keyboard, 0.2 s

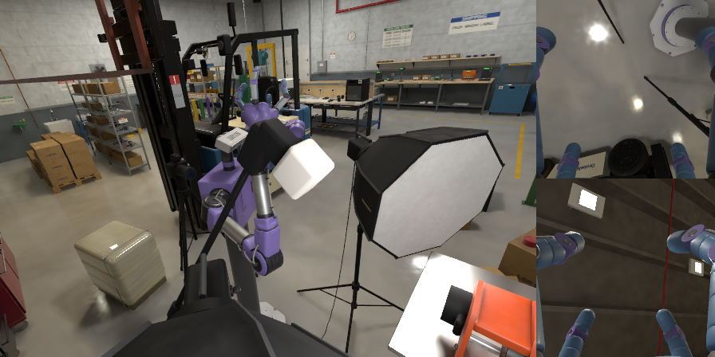R -25 84 995, 16 -72 67, -97 2 26, 131, tips 0 -75 179, 75 0 179, 0 75 179, -75 0 179. L 144 658 1516, 0 100 0, -28 0 -96, 195, tips 0 110 179, 110 0 179, 0 -110 179, -110 0 179. Camera 1924, -4 42 90, 100 9 0

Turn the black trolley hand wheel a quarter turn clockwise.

R> d48 f32 s34 i6 e1 j3
